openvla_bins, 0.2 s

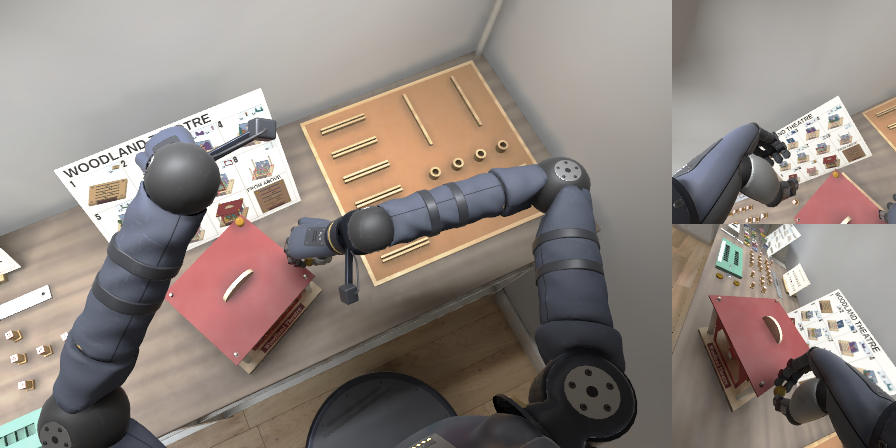R -51 71 932, 0 33 94, -99 -15 6, 9, tips 14 35 124, 24 59 125, 5 59 125, -10 43 56, -22 42 51. L -200 -69 700, 0 34 94, 56 78 -28, 30, tips 15 -24 124, 21 -69 126, 4 -69 125, -12 -70 122, -27 -72 109. Base. Camera 1083, 0 -33 -94

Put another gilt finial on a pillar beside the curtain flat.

122 139 118 128 128 129 0 128 128 128 128 128 128 128 128 128 128 128 128 128 128 128 128 128 128 128 128 128 78 128 128 128 128 128 128 128 128 128 128 128 128 128 128 128 128 128 128
